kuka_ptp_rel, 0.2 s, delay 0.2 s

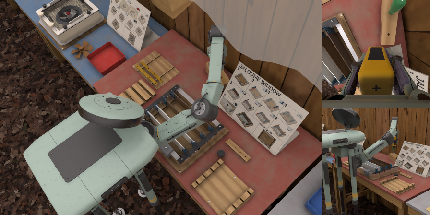R joints 38 123 -78 71 -61 110 -30, 751 43 248, -1 1 -100, 95 -32 -1, 41. Torso joints 585. Base. Camera 9 -665 1520, 25 47 -85, 77 -63 -12

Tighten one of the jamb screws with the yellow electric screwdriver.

PTP_REL {A1 0.17, A2 -0.03, A3 0.08, A4 0.03, A5 0.02, A6 -0.01, A7 -0.09}
GRIP(31.7)
SET_base({forward -5.4, left -9.8, turn_left 0.01})
